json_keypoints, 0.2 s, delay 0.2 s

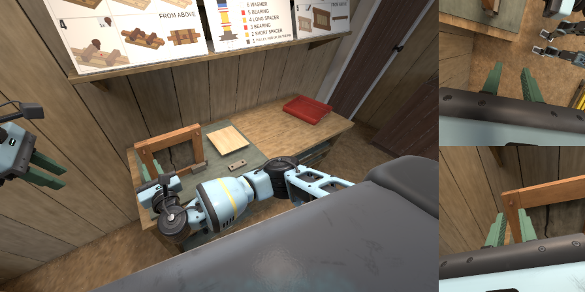R 469 69 254, 98 22 1, 22 -98 0, 24. L 417 243 354, 5 -23 -97, -98 -19 0, 34. Base. Head -20 45. Camera 97 -28 659, 67 -24 -71, -34 -94 0
{"right": {"points": [351.7, 42.4, 253.1, 463.8, 90.3, 253.8, 473.5, 47.5, 254.0]}, "left": {"points": [411.0, 271.4, 470.2, 390.4, 238.4, 353.5, 443.3, 248.4, 353.8]}, "base": [0.0, 0.0, 0.000], "head": [-0.349, 0.784]}

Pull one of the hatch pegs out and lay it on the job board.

{"right": {"points": [350.5, 53.2, 250.8, 465.0, 95.3, 251.5, 472.5, 52.2, 251.7]}, "left": {"points": [408.4, 256.8, 481.2, 387.7, 223.7, 364.6, 440.6, 233.6, 364.8]}, "base": [0.0, -0.2, 0.000], "head": [-0.347, 0.784]}
